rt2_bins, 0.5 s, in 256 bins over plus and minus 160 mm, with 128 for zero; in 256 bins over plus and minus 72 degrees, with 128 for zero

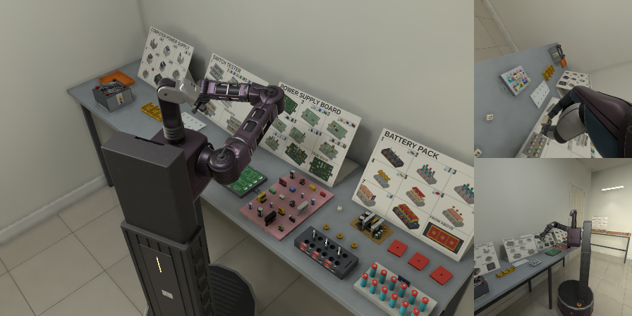R 428 134 236, 36 -12 -92, 34 94 1, 6, tips 13 25 104, 13 50 106, 6 37 61, -8 34 53, -18 33 49. Base. Camera -821 -716 1210, 67 38 -64, 45 -89 -6

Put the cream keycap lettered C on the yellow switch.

0 146 222 45 128 128 128 255 128 128 128 128 128 128 128 128 128 128 128 128 128 128 128 128 128 128
